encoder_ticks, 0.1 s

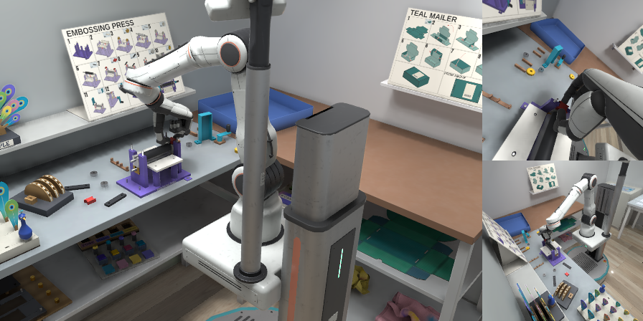R joints -8 4 115 -64 86 89, 516 -74 115, -1 -1 -100, -2 -100 1, 5, tips 25 48 154, 25 84 156, 9 64 89, -15 60 80, -31 59 73. Torso joints 401. Base. Camera -752 971 889, 60 -66 -46, -73 -68 2
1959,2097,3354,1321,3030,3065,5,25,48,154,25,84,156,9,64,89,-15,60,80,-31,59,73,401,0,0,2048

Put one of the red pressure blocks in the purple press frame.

1959,2096,3354,1321,3030,3065,4,25,48,154,25,84,156,9,63,89,-15,60,80,-30,59,73,401,0,0,2048
